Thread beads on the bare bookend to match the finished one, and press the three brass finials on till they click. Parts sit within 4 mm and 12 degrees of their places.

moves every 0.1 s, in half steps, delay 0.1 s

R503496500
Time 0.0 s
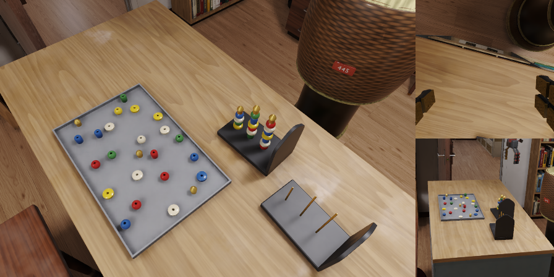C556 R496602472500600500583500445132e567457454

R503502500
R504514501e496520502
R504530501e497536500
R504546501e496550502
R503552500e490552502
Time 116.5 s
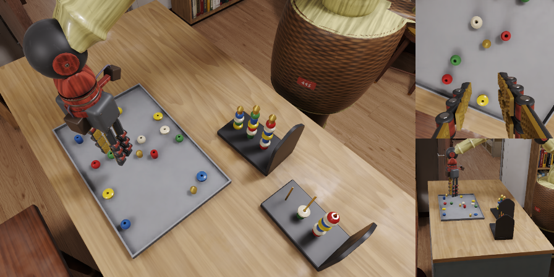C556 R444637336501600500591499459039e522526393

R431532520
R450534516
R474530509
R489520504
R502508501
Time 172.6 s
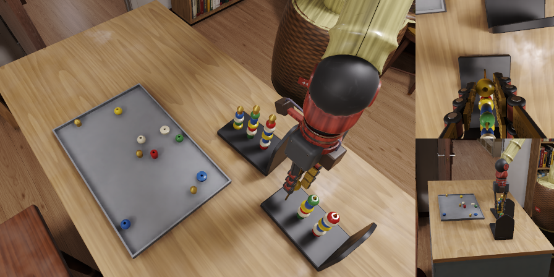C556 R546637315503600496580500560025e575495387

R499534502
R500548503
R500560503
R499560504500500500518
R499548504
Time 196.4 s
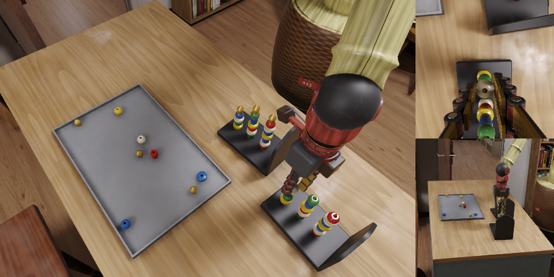C556 R546643316500600500580500560025e575498384

R500526503
R500510503
hold
hold
hold
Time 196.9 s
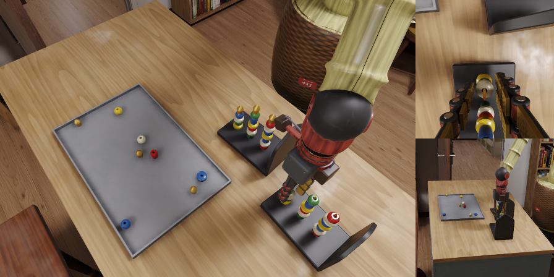C556 R546649316500600500580500560036e574501381

hold
hold
hold
R499484502
R499468502
R499442502
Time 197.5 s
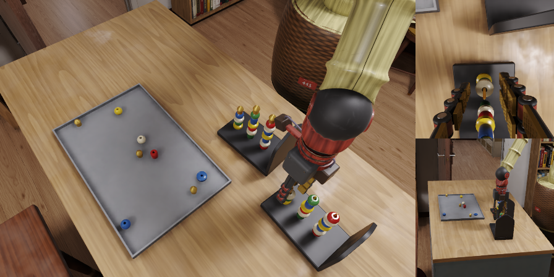C556 R546647316500600500580500560043e574501381

R499422504
R499402504500506500500
R497392503500512500500
R493384499500518500500
R487384500500524497496
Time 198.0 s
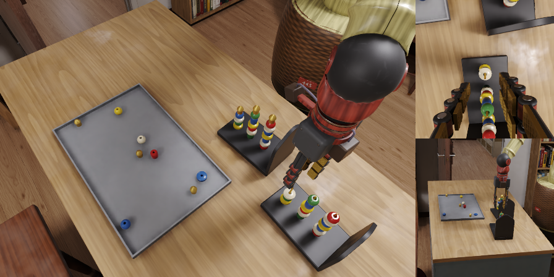C556 R546625316499600499583501556043e578490390

R482386500500526497500
R474388499500528497500
R463390495498528499500
R450398495498530499500
R431418492498530499500
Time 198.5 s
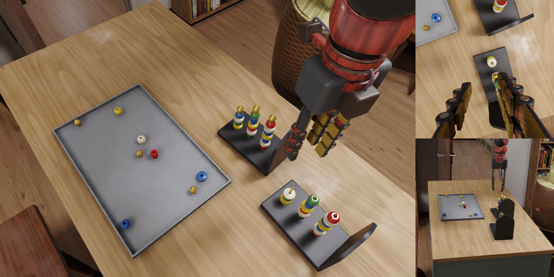C556 R540597315501600498594500535039e580481400

R412442489496530499500
R401478488496530499500
R394508487497532500500
R395534488497532500500
R400548489496532502500
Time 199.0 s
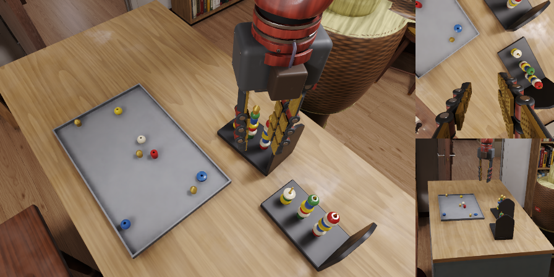C556 R517590311501600495600499508039e571483399

R406560491496532502500
R410564492496534502500
R411568491496532502500
R414570491496532505500
R414572491497530503500
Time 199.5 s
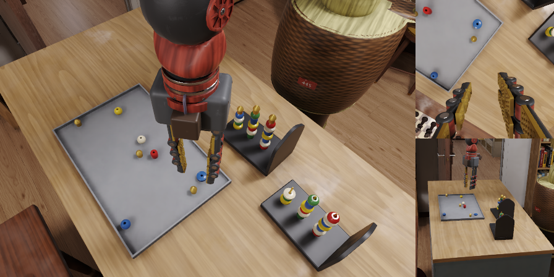C556 R493606308500600493598499480039e556495390

R415572489497530503500
R414572491497528503500
R414572491497528503500
R414572491499526502500
R417572490499524502500
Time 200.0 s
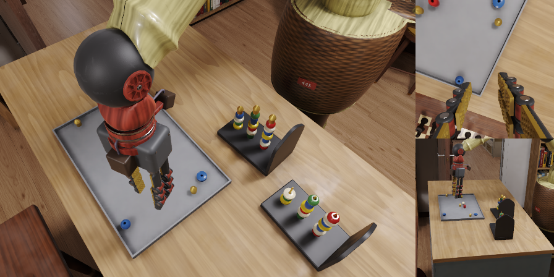C556 R471624305497600492590499456039e541513383

R424572491499518502500
R434568492497512503500
R451560493499506504500
R467552496
R484538500
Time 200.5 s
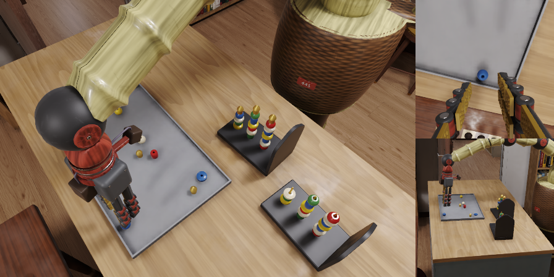C556 R453642302496600493584500445039e529536378

R494526501499500502500
R502510501
hold
hold
hold
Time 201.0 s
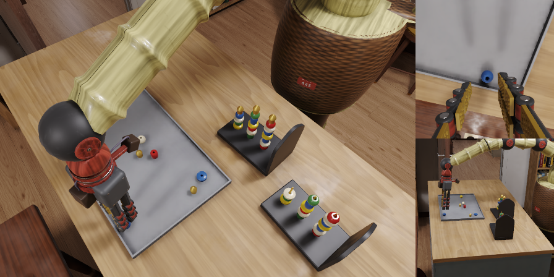C556 R452647302495600493584500445039e527542377

hold
R504496501
hold
R506496502
hold
R504496501
hold
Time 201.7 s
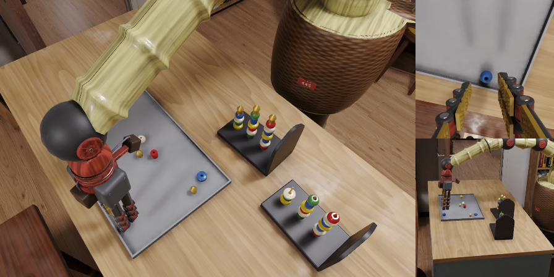C556 R452647302495600493584500445039e527542377

R503498503
R503504503
R504514501
R507528501
R507538501
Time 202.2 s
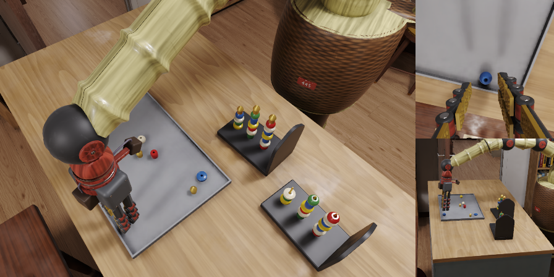C556 R452649302495600493584500445039e527543377

R506540502
R503536503499500502479
R502524501
R502514504
R503506503
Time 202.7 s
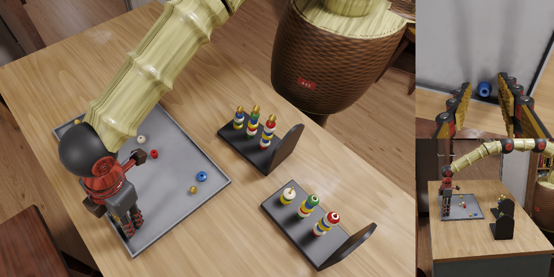C556 R453659302495600493584500445039e526549376

hold
hold
hold
hold
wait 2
R503482503
